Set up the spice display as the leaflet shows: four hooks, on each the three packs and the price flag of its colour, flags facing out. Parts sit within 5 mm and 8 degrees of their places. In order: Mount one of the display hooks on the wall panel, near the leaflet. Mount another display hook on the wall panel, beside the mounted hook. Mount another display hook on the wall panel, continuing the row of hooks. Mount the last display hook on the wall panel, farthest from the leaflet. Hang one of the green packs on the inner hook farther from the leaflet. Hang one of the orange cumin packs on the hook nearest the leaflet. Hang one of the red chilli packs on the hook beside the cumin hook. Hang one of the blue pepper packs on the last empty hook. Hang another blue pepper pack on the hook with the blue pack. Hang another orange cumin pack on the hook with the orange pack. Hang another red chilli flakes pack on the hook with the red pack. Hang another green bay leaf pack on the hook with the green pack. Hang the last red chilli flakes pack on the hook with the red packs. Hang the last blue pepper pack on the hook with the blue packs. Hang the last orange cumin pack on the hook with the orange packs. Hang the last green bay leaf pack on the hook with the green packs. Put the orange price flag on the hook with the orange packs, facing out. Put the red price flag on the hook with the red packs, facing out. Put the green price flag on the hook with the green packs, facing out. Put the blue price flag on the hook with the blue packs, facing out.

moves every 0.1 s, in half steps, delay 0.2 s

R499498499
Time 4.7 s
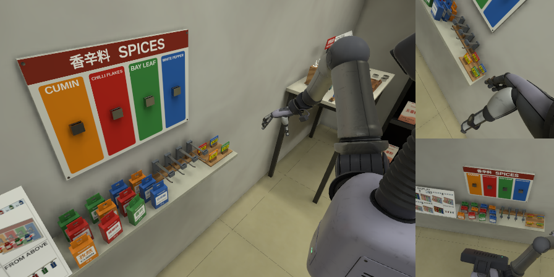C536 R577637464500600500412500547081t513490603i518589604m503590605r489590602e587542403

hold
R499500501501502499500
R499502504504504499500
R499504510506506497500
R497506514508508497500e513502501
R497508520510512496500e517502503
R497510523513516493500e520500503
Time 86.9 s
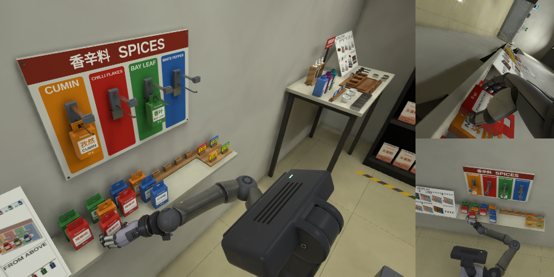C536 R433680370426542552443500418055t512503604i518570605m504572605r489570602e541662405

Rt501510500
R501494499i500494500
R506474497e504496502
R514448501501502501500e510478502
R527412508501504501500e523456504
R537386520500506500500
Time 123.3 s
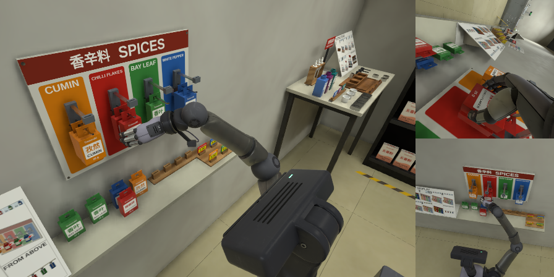C536 R451607403435548559433502426054t511508604i518574605m504574605r490575602e552629398

hold
hold
hold
Rt500507500i500497500m500497500
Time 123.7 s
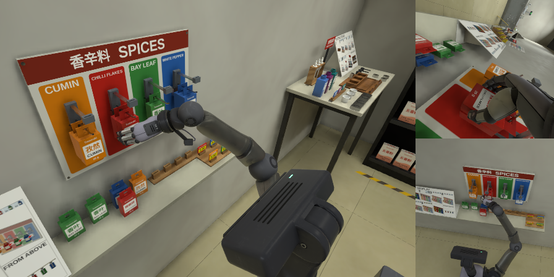C536 R450607404435547559433502426054t512508605i518574605m504574605r490575602e550629398

R500500497t500502500i500499500m500499500r500499500
R502502496t500499500i500501500m500501500r500501500
R503504492t500498500i500502500m500502500r500503500
R515506478t500497500i500504500m500504500r500504500
R526512460t500496500i500504500m500505500r500505500e526508511
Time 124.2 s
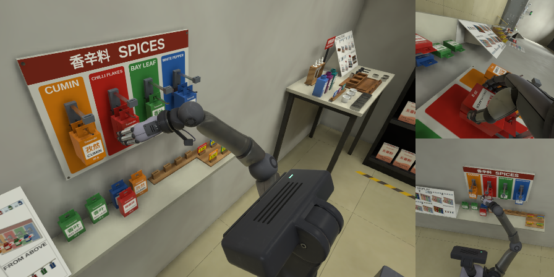C536 R450608404435547559433502426056t512507605i518575605m504575605r490575602e550629398

R521530440t500487499i500508500m500511500r500511500e526512514
R503556427499500499500i500506500m500508500r500508500
R476582421t500492500i500505500
R453602420
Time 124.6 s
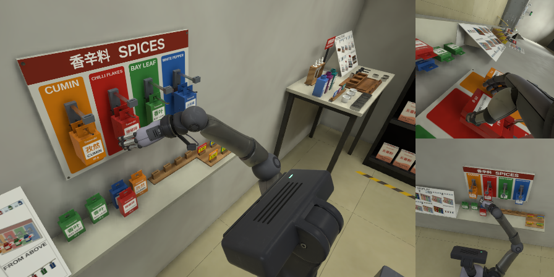C536 R453610400435547560433502426068t512501605i518581605m504582605r490582603e554630399

R438614427496498498500e469522505
R426620432e452526501
R420620438e441528498
R417620440e437528493
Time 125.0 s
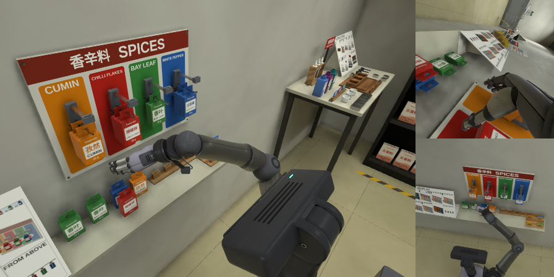C536 R447624388436548559433501426081t512493604i518586605m504586605r490587602e553633400

R419618439499500499500e428528487
R417616435497500497500e421530480
R416612430e415534473
R415610426
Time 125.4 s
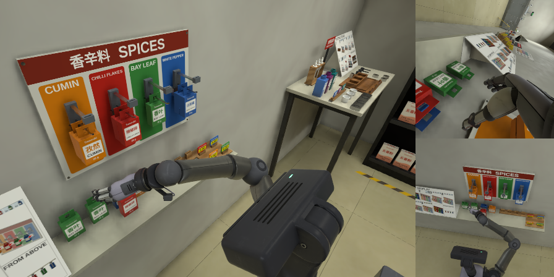C536 R435643379436549558433501426081t512493604i518586605m504586605r490587602e543637400

R416606428499498499500
R417602435
R425586455
R437568476e447542470
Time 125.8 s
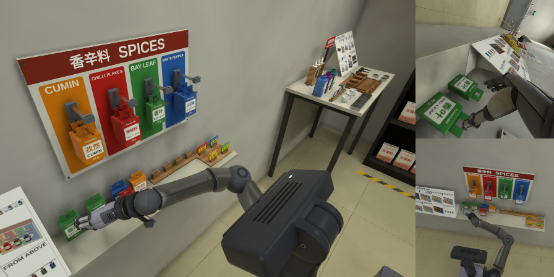C536 R421660368436551558433501426081t512493604i518586605m504586605r490587602e529642395

R459542491
R479522498
hold
R499502499
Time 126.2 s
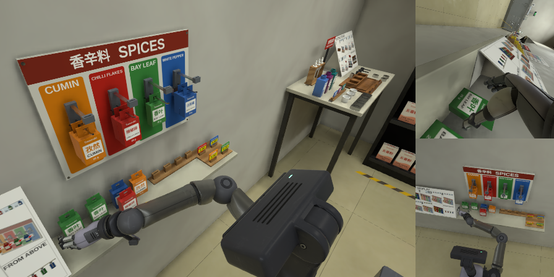C536 R411673363436552557434501425081t512493604i518586605m504586605r490587602e520648389

hold
hold
R488508511499502501500t500505500i500497500m500496500r500497500
R477518522m500495500r500496500
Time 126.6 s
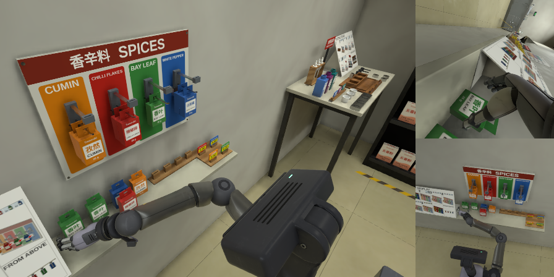C536 R410674363436551557434501425081t512493604i518586605m504586605r490587602e519649389

R466526531t500505500i500497500m500495500r500496500
R463528534t500504500i500496500m500495500r500496500
R468526530t500505500i500496500m500495500r500496500
R475520523i500496500m500495500r500496500
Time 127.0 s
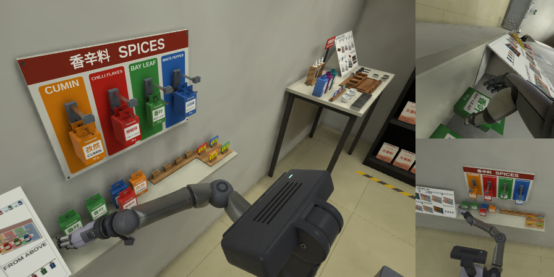C536 R406676366436552557433500426070t513499605i518582606m504581605r490583602e517651388

R485512514t500505500i500496500m500495500r499496500
Rt500505500i500496500m500495500r499496500
Rt500505500i500496500m500495500r500496500
Rt500501500i500496500m500498500r500495500
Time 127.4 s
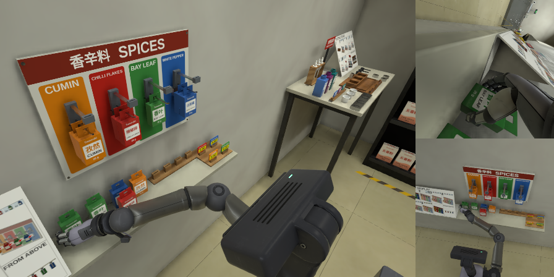C536 R402680370436551557433500426059t513504605i518576606m504575605r489577602e515653386

Rt500499500i500496500m500501500r500495500
Rt500501500i500501500m500499500r500495500
Rt501507500i500499500m500498500r501500500
Rt501511500i500497500m500497500r500499500
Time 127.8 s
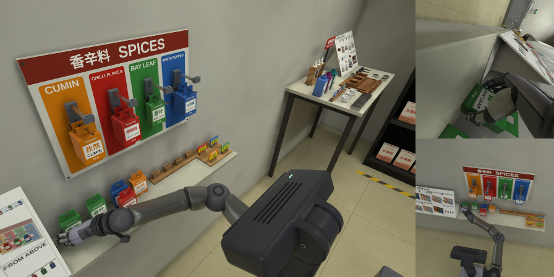C536 R402680370436551557433500426057t512504604i518573606m504574605r489572602e515653386

hold
Ri500496500m500496500
R501494499
R510478496
R521456494t500509500e517482512
R547432492
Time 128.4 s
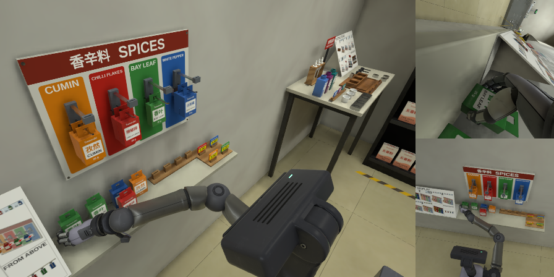C536 R402680370436551557433500426054t513506605i518573606m504573605r489573602e515653386

R572414493
R593404498
R603400505e582446544
R607402518e590454544
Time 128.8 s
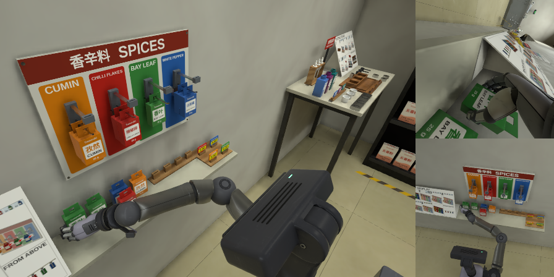C536 R409670369436551557433500426054t513506605i518573606m504573606r489573602e519649389

R608408534e595462543
R609414549500502500500e602470542
R607418562e603478538
R605422569t498509499i500496500e602486533
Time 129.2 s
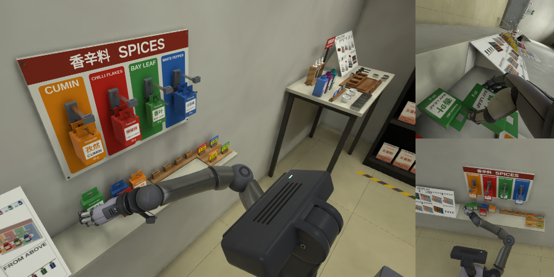C536 R426655373436551557433499426054t513506605i518573606m504573606r489573602e533641396

R604424570e599492528
R602426572e598498523
R602424572e593502518
R603424573e589504513
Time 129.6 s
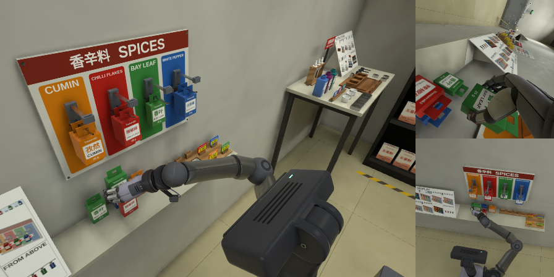C536 R442643384436551558432499426054t512506604i518573605m504573606r489573602e549638402

R602422572e580504507
R599420572e572504504
R596418571e562502499
R595414573500502500500e551498496
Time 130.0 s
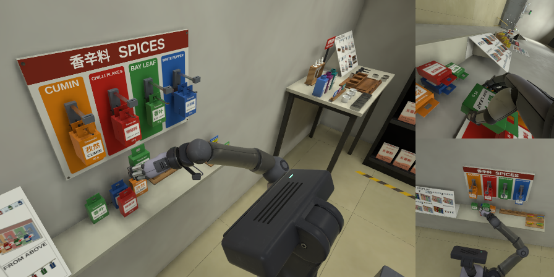C536 R458631395436551558432499426054t512506604i518573605m504573606r489573602e564638405

R591412571e541494494
R582412568e527490494
R571416565
R545426554
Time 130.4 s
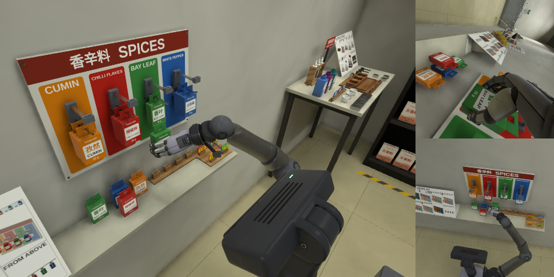C536 R473618407437551558432499427054t512506604i518573605m504573606r489573602e573639404

R518438540
R501460524
R497478511
R498490504
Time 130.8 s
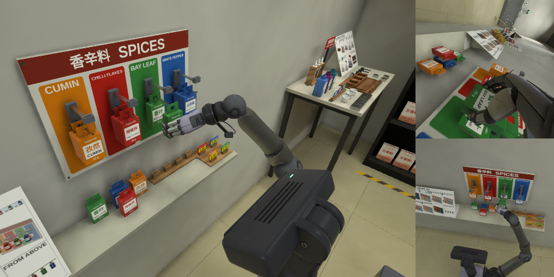C536 R480607416437551558432499427054t512506604i518573605m504573606r489573602e573636403

hold
hold
hold
R486504508501498499500t500509500m500497499r501498500
R474508519503496500500
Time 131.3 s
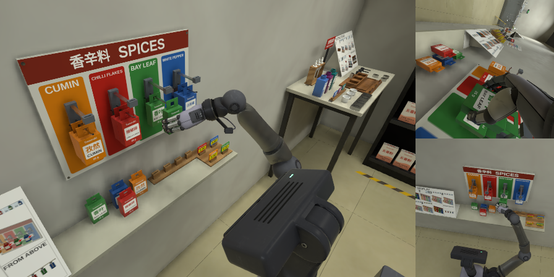C536 R480605417437551558432499427054t512506604i518573605m504573606r489573602e572634402

R459512532
R452512542
R452510542
R458508534
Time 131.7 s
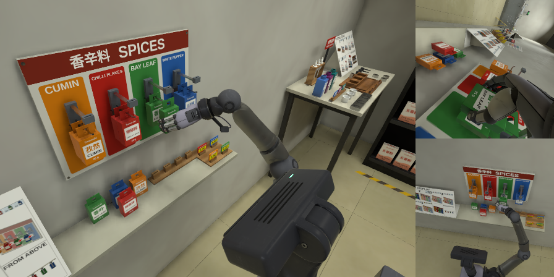C536 R476606420436551558433500426054t512506604i518573605m504573605r490573602e569634403

R471504522
hold
hold
hold
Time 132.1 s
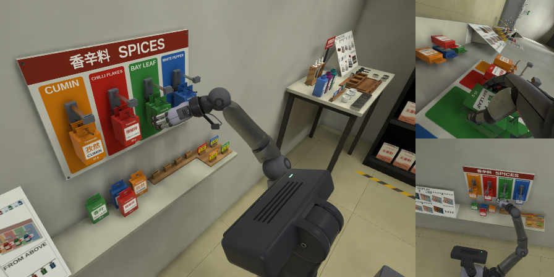C536 R470608426436551558433500426054t512506604i518573605m504573605r490573602e563633402

hold
R500500497t500507500i500497500
R500502497t500502500i500499500m500499500r500499500
Rt500499500i500501500m500501500r500501500
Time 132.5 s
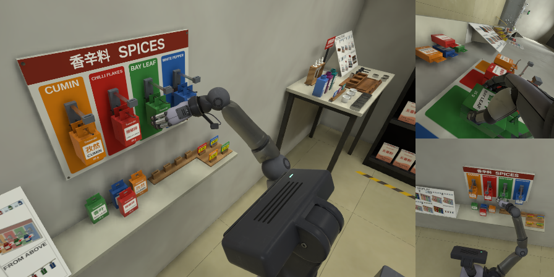C536 R469608426436551558433500426054t512506604i518573605m504573605r490573602e562633402

R504502493t500498500i500502500m500503500r500503500
R516506479t500497500i500504500m500504500r500504500e517512506
R530512464t500496500i500505500m500505500r500505500
R535532446t500489500i500511500m500511500r500511500
